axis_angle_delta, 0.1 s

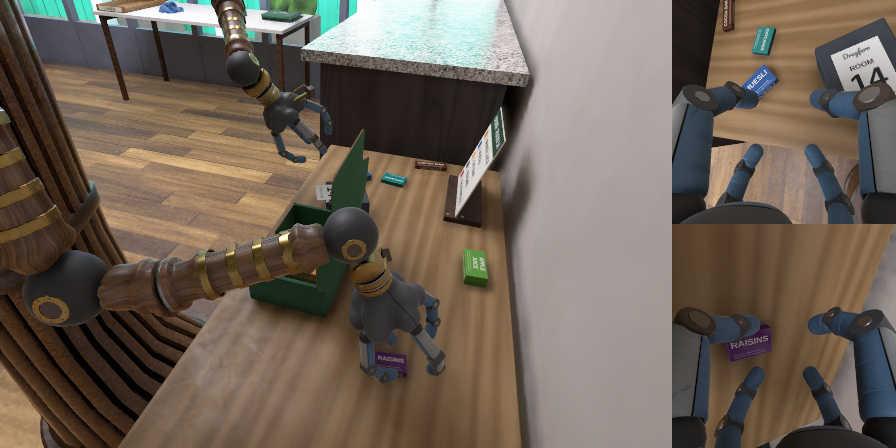R 712 -312 855, 43 -8 -90, 51 -80 31, 83, tips 0 -52 178, 51 0 178, 0 51 179, -51 0 179. L 538 322 959, 63 12 -77, 38 -91 17, 89, tips 0 54 179, 54 0 179, 0 -55 179, -54 0 179. Base. Camera 538 -733 1465, 6 80 -60, 100 -4 3

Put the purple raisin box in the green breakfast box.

right position: -0.1 0.0 -1.6; rotation: -0.27 -0.90 -0.35 0.2; gripper: 7.5; thumb: 0.0 0.5 -0.1; index: -0.7 0.0 -0.2; middle: 0.0 -0.7 -0.2; ring: 0.7 0.0 -0.2
left position: 0.0 0.0 0.0; thumb: 0.0 0.0 0.0; index: 0.0 0.0 0.0; middle: 0.0 0.0 0.0; ring: 0.0 0.0 0.0
base: 0.0 0.0 0.0
